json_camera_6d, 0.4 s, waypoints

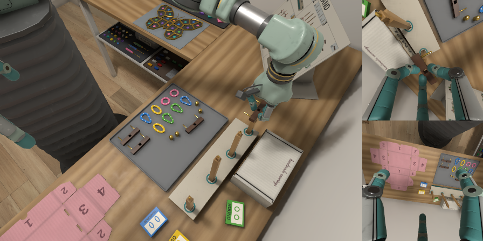R -281 -7 312, 3 52 86, 87 -44 23, 142, tips 0 -82 147, 71 41 147, -71 41 147. L 232 -28 624, 4 51 86, -76 -54 36, 16, tips 0 20 146, 12 -8 144, -12 -7 145. Base. Camera 690, -3 -52 -86
{"right": {"position": [-0.281, -0.007, 0.312], "rotation": [-0.498, -0.735, 0.460, 0.866, -0.441, 0.234], "gripper": 0.142, "thumb": [0.000, -0.082, 0.147], "index": [0.071, 0.041, 0.147], "middle": [-0.071, 0.041, 0.147]}, "left": {"position": [0.232, -0.028, 0.624], "rotation": [-0.651, 0.664, -0.368, -0.758, -0.545, 0.359], "gripper": 0.016, "thumb": [0.000, 0.020, 0.146], "index": [0.012, -0.008, 0.144], "middle": [-0.012, -0.007, 0.145]}, "base": [0.000, 0.000, 0.000]}

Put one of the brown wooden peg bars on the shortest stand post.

{"right": {"position": [-0.281, -0.007, 0.312], "rotation": [-0.498, -0.734, 0.461, 0.866, -0.442, 0.233], "gripper": 0.142, "thumb": [0.000, -0.082, 0.147], "index": [0.071, 0.041, 0.147], "middle": [-0.071, 0.041, 0.147]}, "left": {"position": [0.232, -0.022, 0.631], "rotation": [-0.658, 0.659, -0.365, -0.753, -0.570, 0.329], "gripper": 0.001, "thumb": [0.000, 0.008, 0.141], "index": [0.010, -0.001, 0.142], "middle": [-0.010, 0.001, 0.142]}, "base": [0.000, 0.000, 0.000]}
